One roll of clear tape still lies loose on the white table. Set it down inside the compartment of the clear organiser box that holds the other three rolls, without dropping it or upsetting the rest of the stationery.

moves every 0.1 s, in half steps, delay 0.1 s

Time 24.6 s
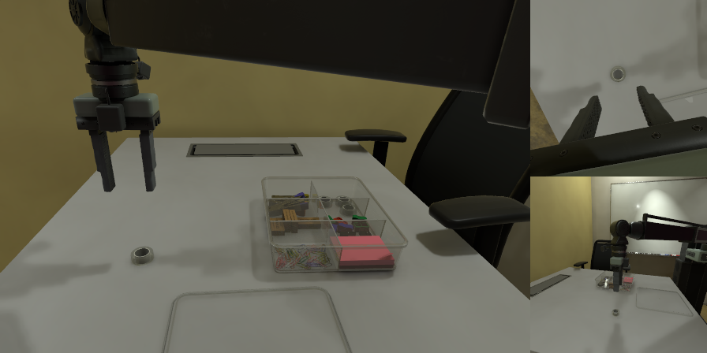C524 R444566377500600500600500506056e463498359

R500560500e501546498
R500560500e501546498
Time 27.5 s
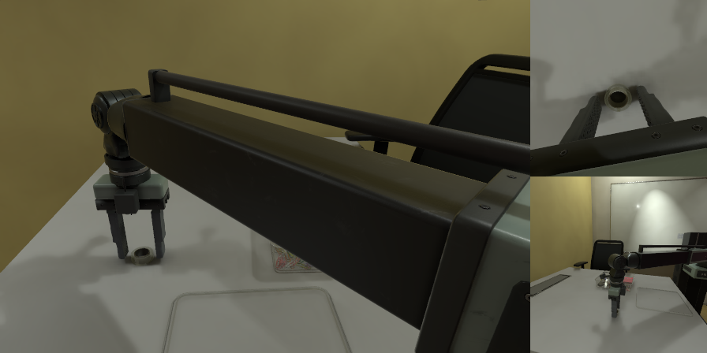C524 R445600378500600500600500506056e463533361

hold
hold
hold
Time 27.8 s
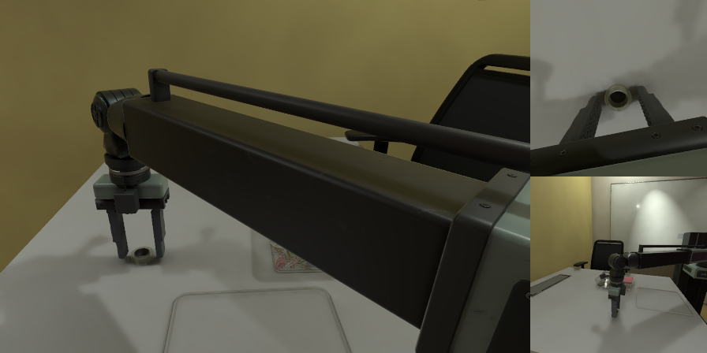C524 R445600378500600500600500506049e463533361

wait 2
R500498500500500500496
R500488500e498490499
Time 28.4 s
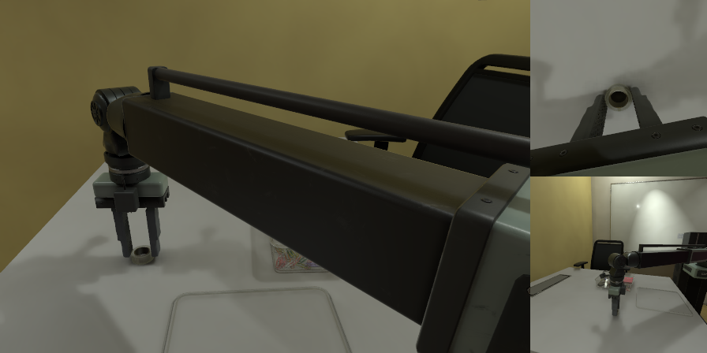C524 R445598378500600500600500506039e463532361

R500444500e500454500
R500438500e500454500
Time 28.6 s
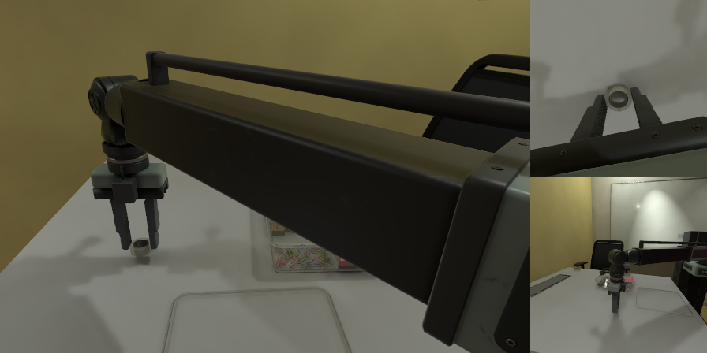C524 R445593378500600500600500506039e463528361

R500440500e500454500
R500440500e501454498
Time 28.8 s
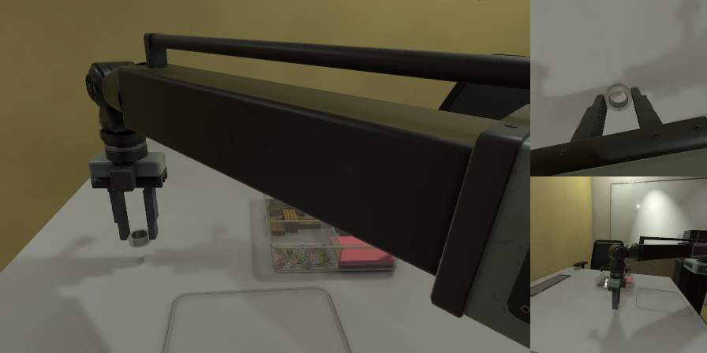C524 R445588378500600500600500506039e463523361

R500446500e501454498
R500458500e501458498
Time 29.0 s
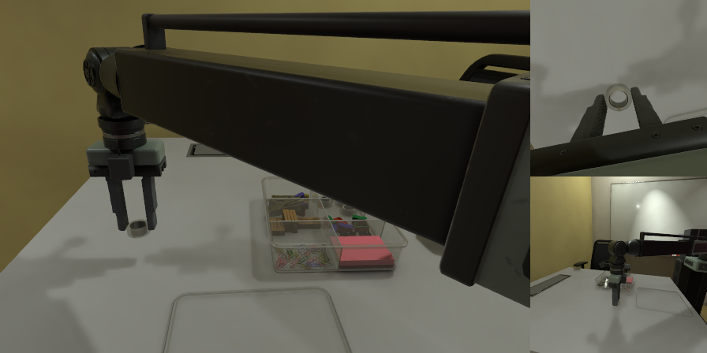C524 R445583378500600500600500506039e463518361

hold
hold
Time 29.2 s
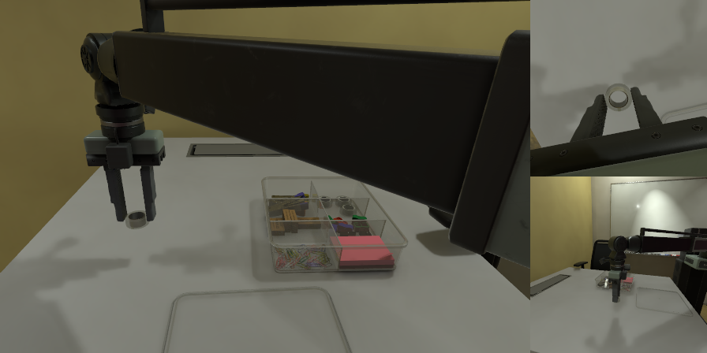C524 R445579378500600500600500506039e463513361

hold
hold
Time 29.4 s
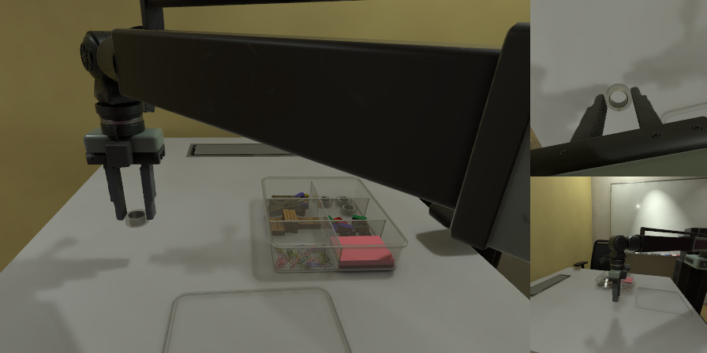C524 R445579378500600500600500506039e463512361

hold
R518500515
R540500532
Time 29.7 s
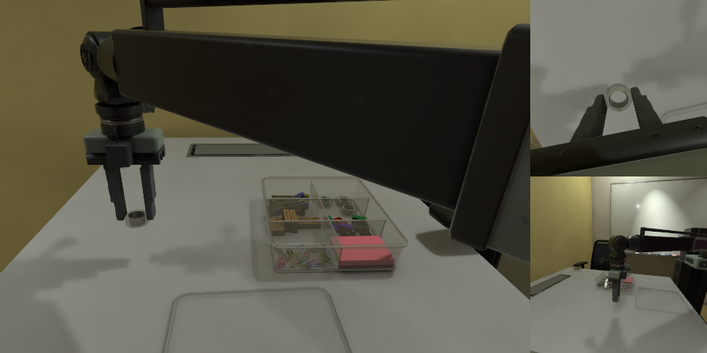C524 R445579378500600500600500506039e463512361

R563500550
R575500559501500503500
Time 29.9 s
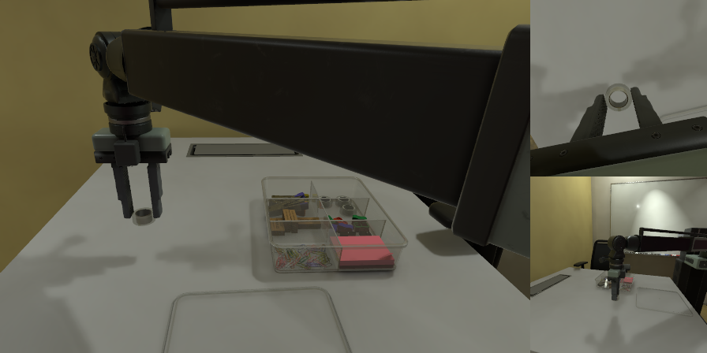C524 R448579381500600500600500506039e466512363

R583500561
R589500563
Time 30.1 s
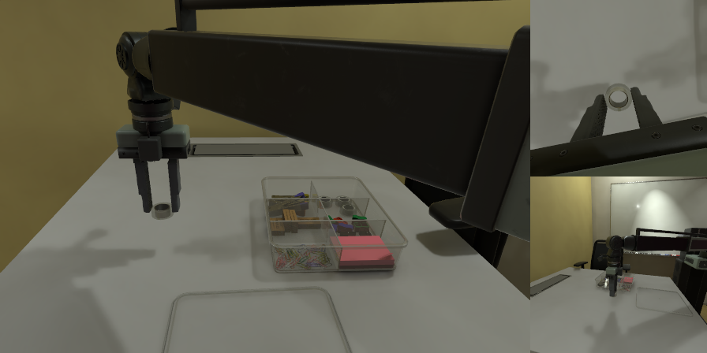C524 R456579387499600500600501507039e473512368

R592500560
R591500556500500500500
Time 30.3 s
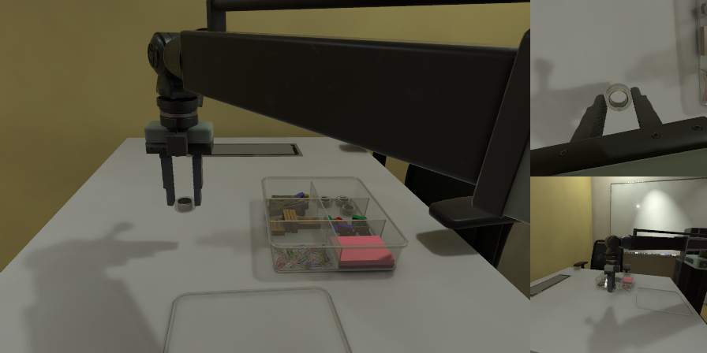C524 R465579394498600500600502506039e482512374

R592500554
R591500551
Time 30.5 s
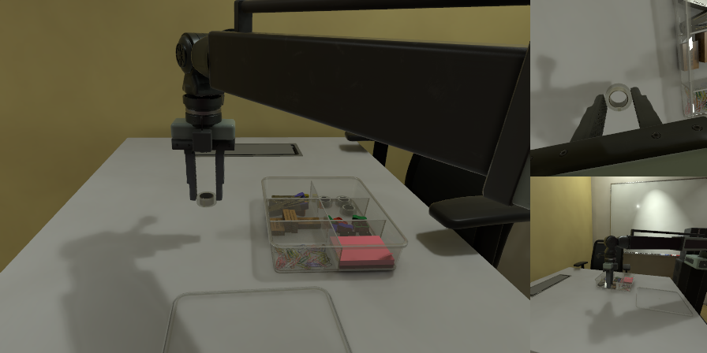C524 R474579399498600500600502507039e491512379

R592500547499500502500
R594500546
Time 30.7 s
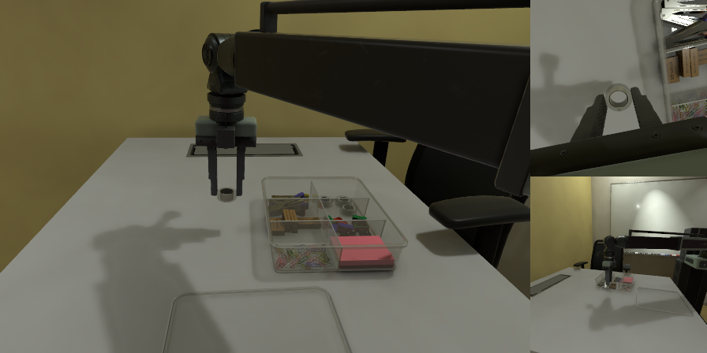C524 R484579405498600500600502507039e499512384

R596500542
R596500540
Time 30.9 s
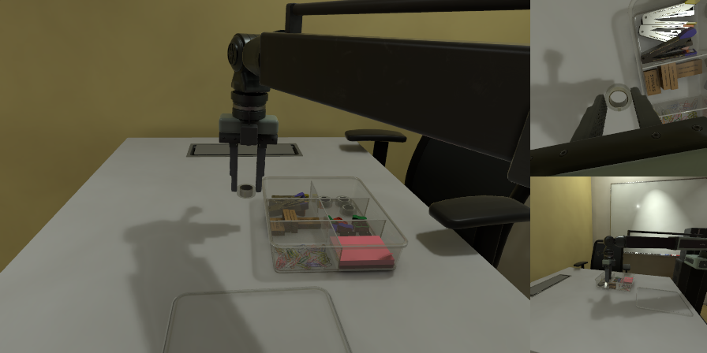C524 R494579410497600500600503507039e508512388

R596500536500500500500
R596500534
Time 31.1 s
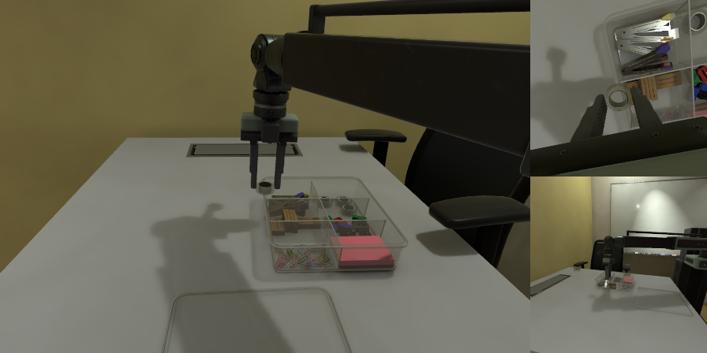C524 R504579414497600500600503507039e517512392

R597500532501500503500
R597500530
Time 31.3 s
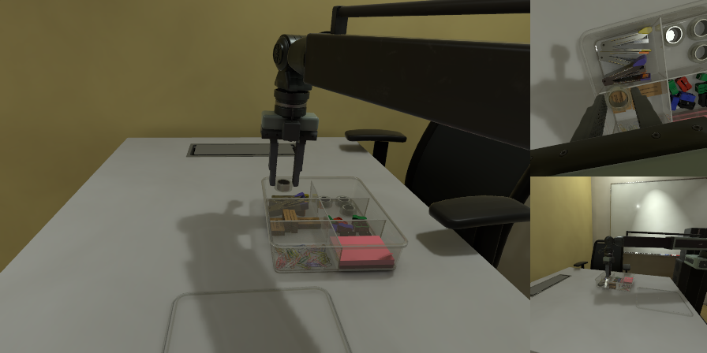C524 R514579417496600499600504507039e526512395

R593500525
R582500521
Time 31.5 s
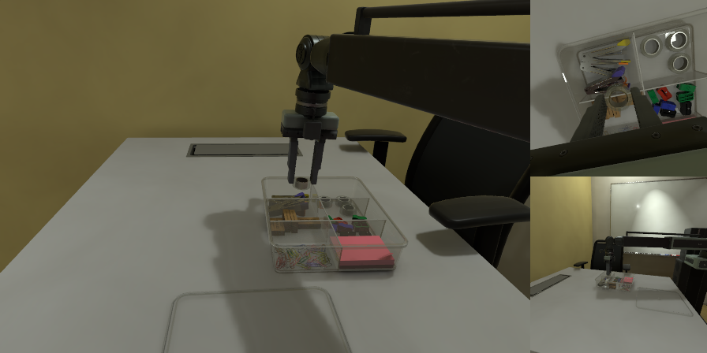C524 R524579421495600500600505507039e536512397

R565500515
R546500509500502500500
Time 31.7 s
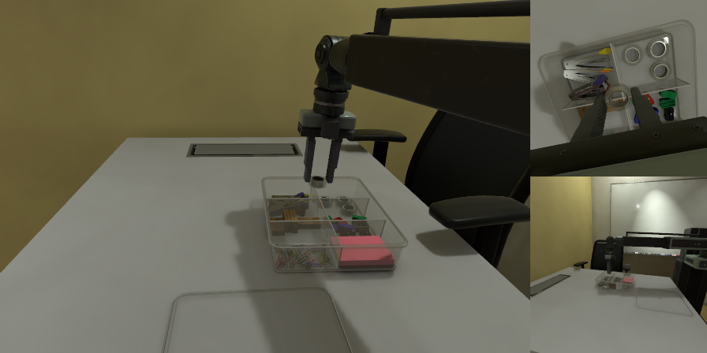C524 R533579423495600500600505507039e544512399

R524500504
hold
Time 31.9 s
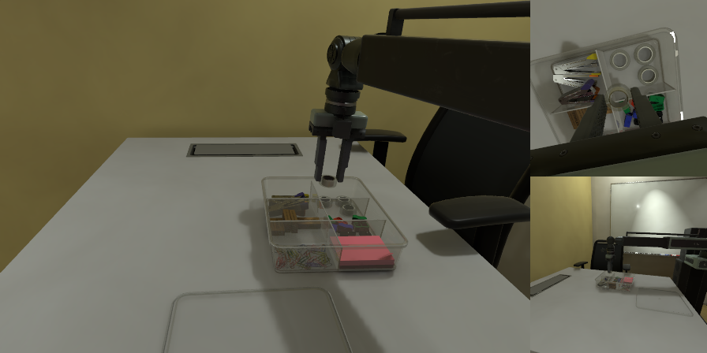C524 R538579424495600500600505506039e549512400

hold
hold
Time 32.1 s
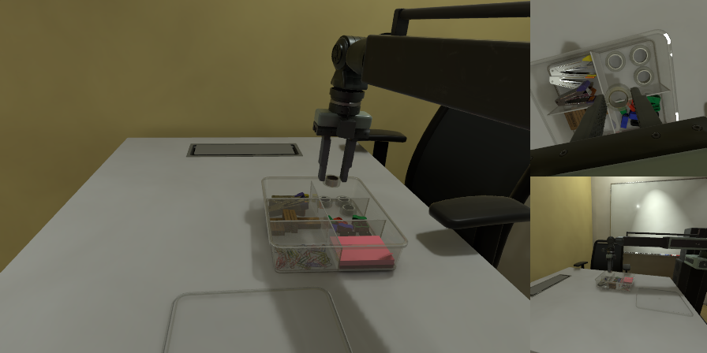C524 R539579424495600500600505506039e550512400

R505500504
R511500506
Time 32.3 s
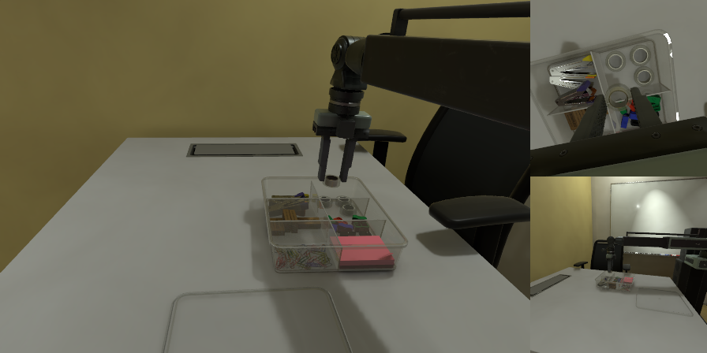C524 R539579424495600500600505506039e549512400

hold
hold
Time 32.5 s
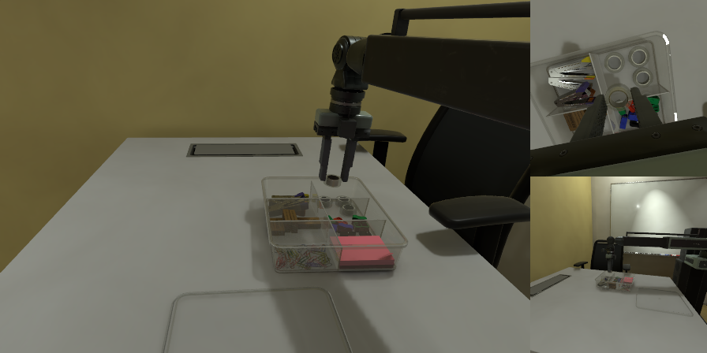C524 R540579425495600500600505506039e550512400

hold
R502500501
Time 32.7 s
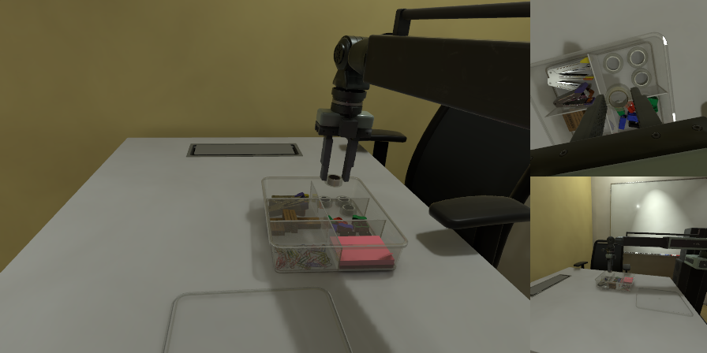C524 R540579425495600500600505506039e551512400

hold
hold
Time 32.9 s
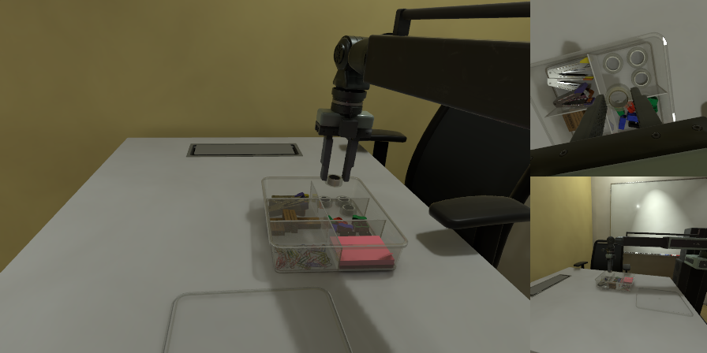C524 R540579425495600500600505506039e551512400

hold
R500504500
R500516500e501516503
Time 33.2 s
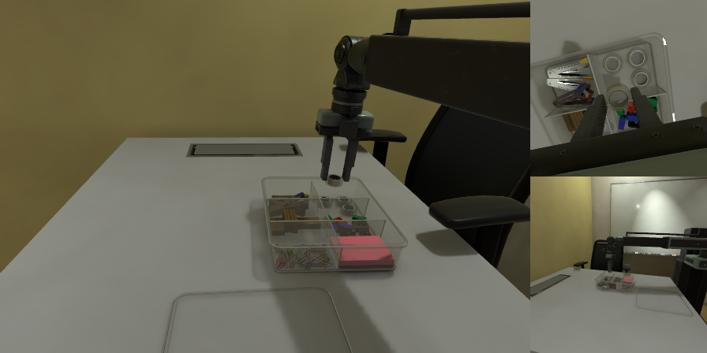C524 R540579425495600500600505506039e551512401

R500534500e501532503
R500550500e501544503
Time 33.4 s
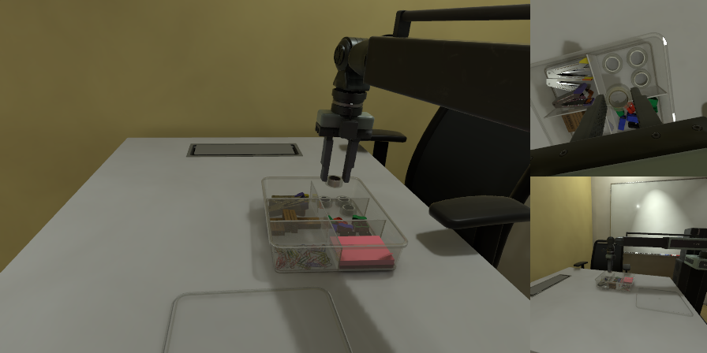C524 R540581425495600500600505506039e551514401

R500558500e499548502
R500560500e499546504
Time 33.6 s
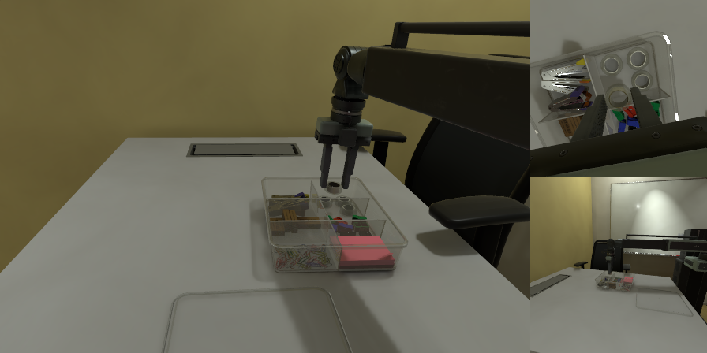C524 R541585425495600500600505506039e551518401

R500558500e499546502
R500550500e501546503
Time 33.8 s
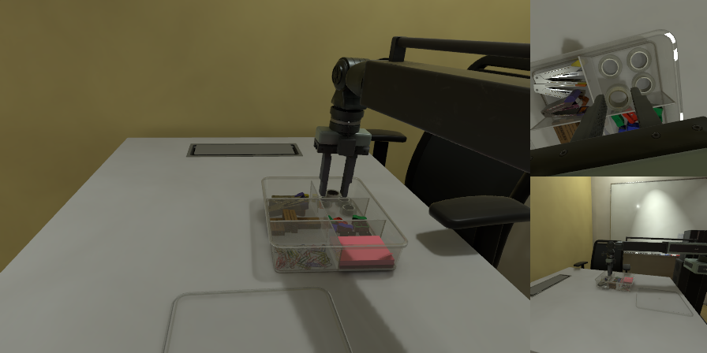C524 R541590425495600500600505506039e551523401

R500534500e501534503
hold
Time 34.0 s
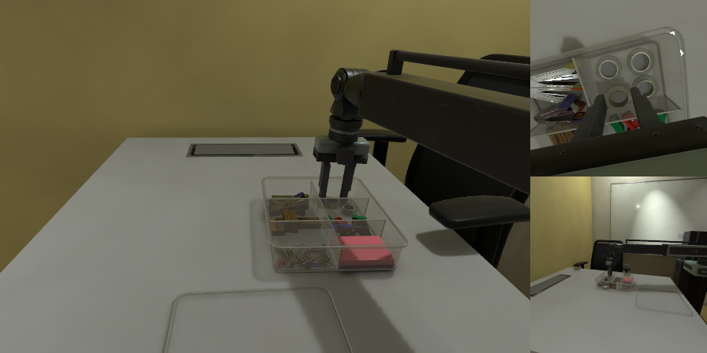C524 R541595425495600500600505506039e551528401

hold
hold
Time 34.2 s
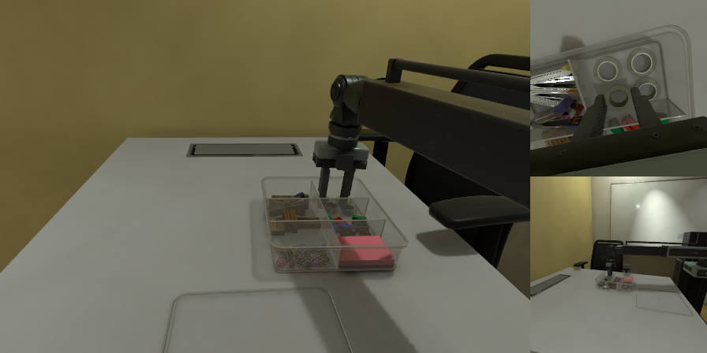C524 R541597425495600500600505506039e551530401

R500498500
R500500500500500500510
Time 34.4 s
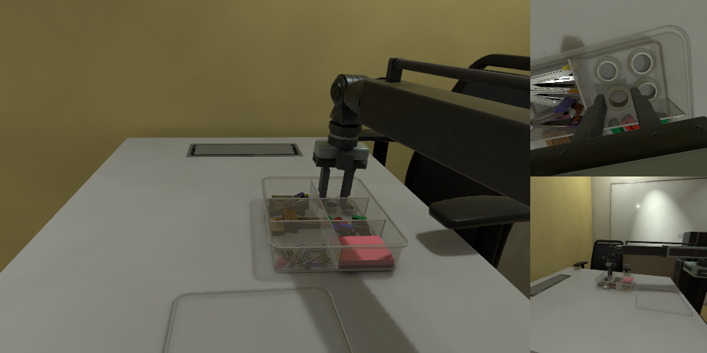C524 R541597425495600500600505506039e551530401

R500500500500500500504
hold
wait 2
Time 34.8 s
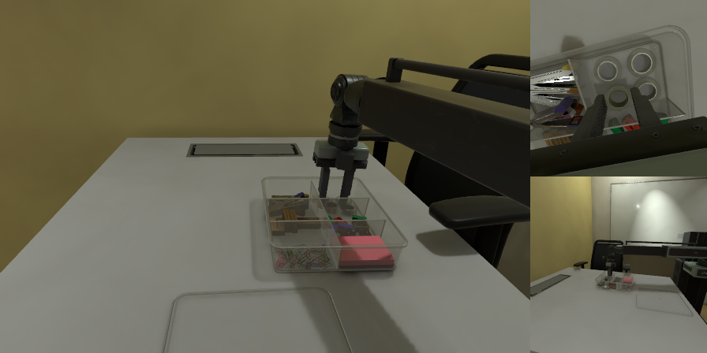C524 R541597425495600500600505506040e551530401

hold
hold
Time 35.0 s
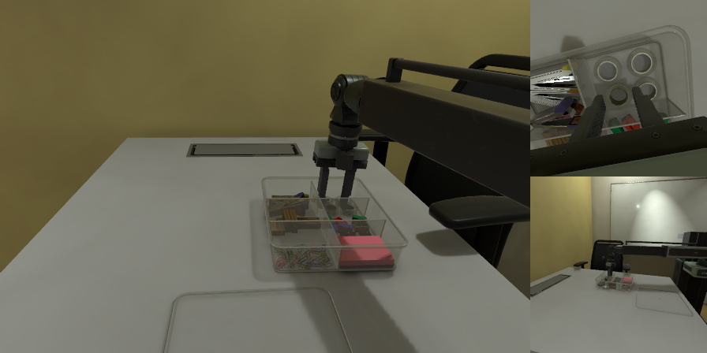C524 R541597425495600500600505506043e551530401

hold
R500498500
R500490500e501490503
R500474500e501474503
R500458500e501460503
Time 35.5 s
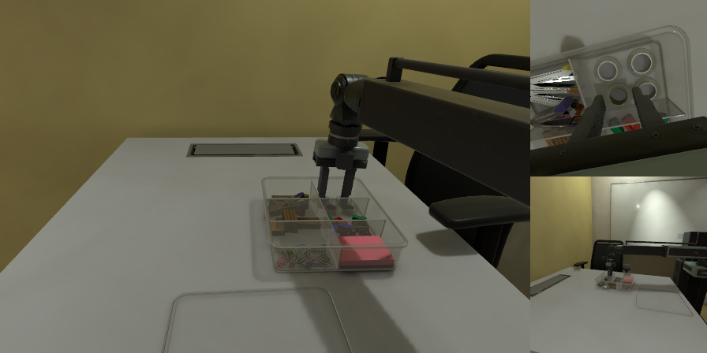C524 R541596425495600500600505506043e551529401

R500444500e501454503
R500440500e501452503
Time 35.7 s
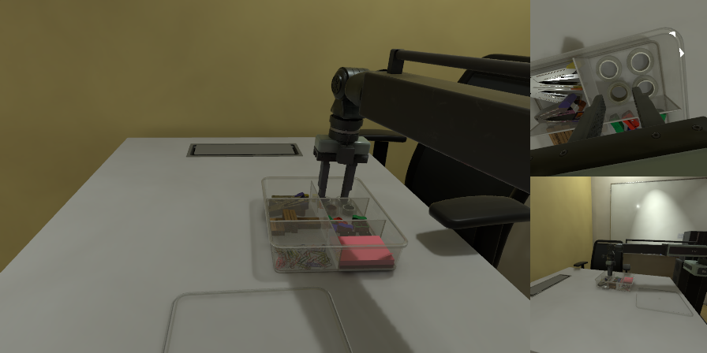C524 R541592425495600500600505506043e551525401

R500438500e501454503
R500442500e501454503
